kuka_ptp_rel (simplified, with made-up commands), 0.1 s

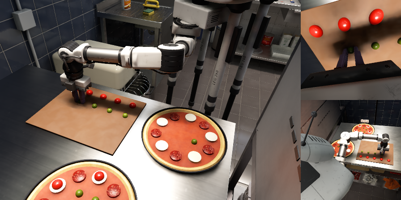R joints -38 105 94 95 76 85 96, 771 -85 24, 1 0 -100, -49 87 0, 20. Torso joints 599. Base. Camera 1020 640 614, -52 -58 -63, -76 64 4

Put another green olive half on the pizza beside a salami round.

PTP_REL {A1 0.08, A2 -0.03, A3 0.02, A4 -0.11, A5 -0.05, A6 0.07, A7 0.05}
GRIP(17.5)
